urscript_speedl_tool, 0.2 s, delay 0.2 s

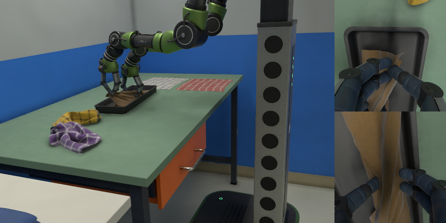R -187 360 1557, 6 100 -3, 92 -7 -38, 26, tips 0 -22 146, 12 21 147, -12 21 147. L -268 313 1431, 1 100 0, -93 1 37, 0, tips 0 6 145, 12 -6 147, -12 -5 147. Base. Camera 1204, -1 28 96, 100 5 0

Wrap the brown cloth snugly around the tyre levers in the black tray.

speedl(in_tool([0.003, -0.006, 0.005, 0.00, 0.00, 0.00]), a=5) # right
rq_move(202) # right
set_thumb([0.000, 0.000, 0.000]) # right
set_index([0.000, 0.000, 0.000]) # right
set_middle([0.000, 0.000, 0.000]) # right
speedl(in_tool([0.000, 0.000, 0.000, 0.00, 0.00, 0.00]), a=5) # left
rq_move(254) # left
set_thumb([0.000, 0.000, 0.000]) # left
set_index([0.000, 0.000, 0.000]) # left
set_middle([0.000, 0.000, 0.000]) # left
set_base([0.000, 0.000, 0.00])
